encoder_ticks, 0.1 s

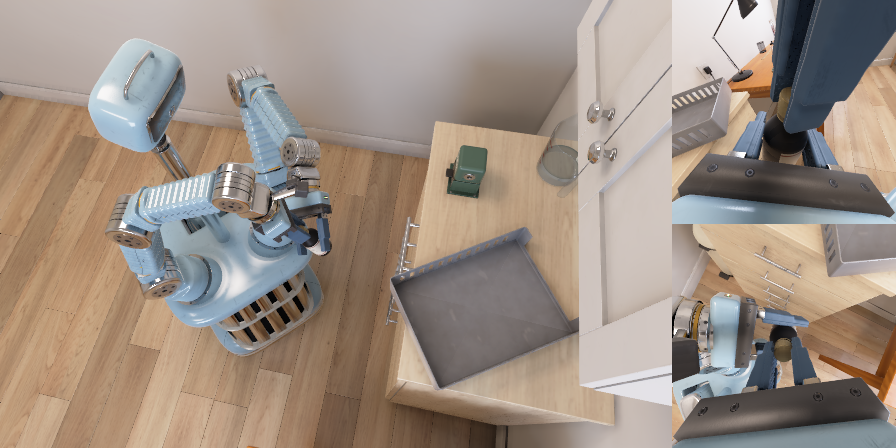R joints -84 28 -34 55 6 92 151, 312 161 991, 22 36 -91, 97 -18 16, 24. L joints 3 -46 12 131 29 32 111, 340 173 935, 86 -41 -31, -51 -76 -41, 49. Torso joints 242. Camera 712 43 1895, -37 19 -91, 54 84 -4
1094,2363,1662,2676,2115,3098,3772,24,2084,1521,2179,3540,2381,2417,3310,49,242

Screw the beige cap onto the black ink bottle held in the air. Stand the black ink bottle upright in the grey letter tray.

1091,2360,1659,2682,2113,3091,3780,0,2092,1516,2186,3542,2381,2413,3318,43,242
